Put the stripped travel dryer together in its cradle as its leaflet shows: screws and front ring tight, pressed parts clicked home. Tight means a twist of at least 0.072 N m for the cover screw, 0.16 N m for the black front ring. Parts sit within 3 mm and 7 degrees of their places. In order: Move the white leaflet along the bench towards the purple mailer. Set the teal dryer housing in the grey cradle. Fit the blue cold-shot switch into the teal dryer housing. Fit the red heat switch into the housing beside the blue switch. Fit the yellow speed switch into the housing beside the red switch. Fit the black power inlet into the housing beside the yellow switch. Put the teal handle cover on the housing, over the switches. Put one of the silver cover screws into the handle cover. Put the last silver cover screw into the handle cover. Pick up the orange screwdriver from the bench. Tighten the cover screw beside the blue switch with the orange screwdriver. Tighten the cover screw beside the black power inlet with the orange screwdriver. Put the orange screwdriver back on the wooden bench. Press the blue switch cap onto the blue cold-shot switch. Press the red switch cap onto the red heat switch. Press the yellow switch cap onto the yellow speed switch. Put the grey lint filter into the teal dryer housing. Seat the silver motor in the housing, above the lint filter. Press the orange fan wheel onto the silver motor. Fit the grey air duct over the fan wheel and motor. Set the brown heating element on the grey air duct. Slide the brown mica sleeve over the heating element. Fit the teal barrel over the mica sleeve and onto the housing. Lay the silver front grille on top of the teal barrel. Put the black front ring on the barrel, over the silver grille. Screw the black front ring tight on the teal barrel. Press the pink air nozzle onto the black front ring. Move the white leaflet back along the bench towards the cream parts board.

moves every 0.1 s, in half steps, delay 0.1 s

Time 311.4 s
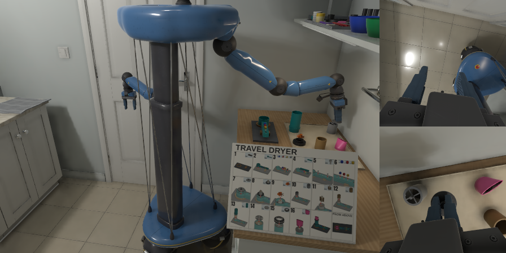C524 R701644604525597497486500401011e605601599 L388671716500600501599500483056e447631666

R399470552500468498500
R395472553500462498500
R395476555500456498500
R395482557501452496500
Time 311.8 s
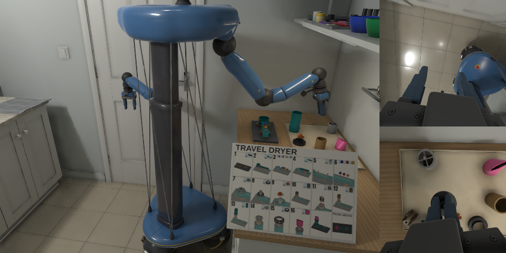C524 R679637616528596504512500401011e589615601 L388671716500600500599500483056e447631666

R395488557499448494500
R393492555499448492500
R391500557501448492500
R391510555501448494500
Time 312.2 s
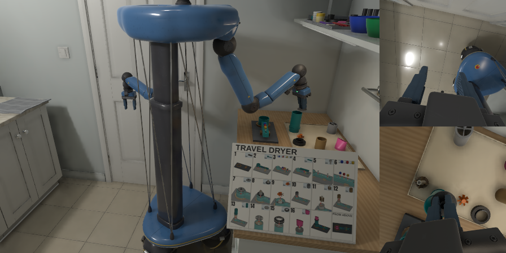C524 R656635628530594514548498413011e571625602 L388671716500600500599500483056e447631666

R391524551498448498500
R392536549496450501500
R392544545495454507500
R397550539494458511500
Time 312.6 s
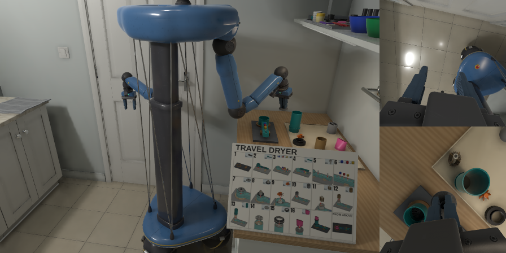C524 R632641639524594523577495437011e554630599 L388671716500600500599500483056e447631666

R412550532494466511500
R430550524495476509500
R455556516497486508500
R479562507
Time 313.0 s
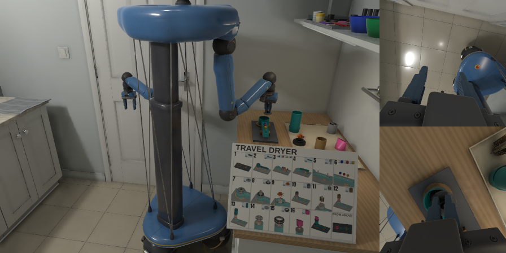C524 R616650645513596523589498455011e546631597 L388671716500600500599500483056e447631666

R494556501500498502500
R498542500
R500522498
hold
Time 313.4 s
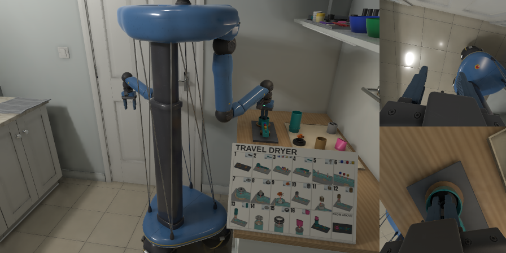C524 R613663646510597522590500457011e542632594 L388671716500600500599500483056e447631666

R500498500
hold
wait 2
R500504500
R500508498
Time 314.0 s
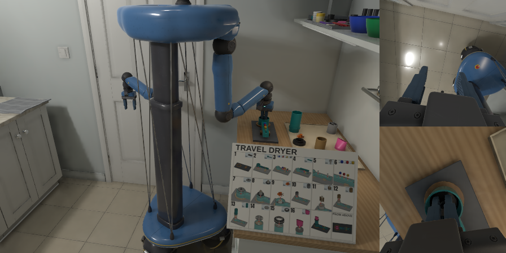C524 R613663646510597523590500457011e541632594 L388671716500600500599500483056e447631666

R500508498
R500506500
R500506500
R500506500
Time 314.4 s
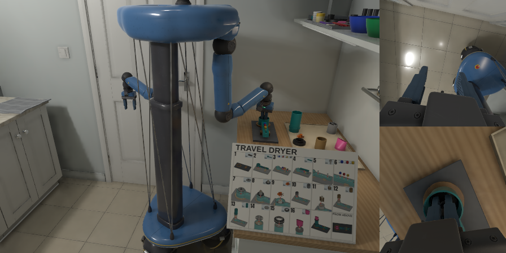C524 R613665646510597523590500457011e541632594 L388671716500600500599500483056e447631666

hold
hold
hold
R500510500
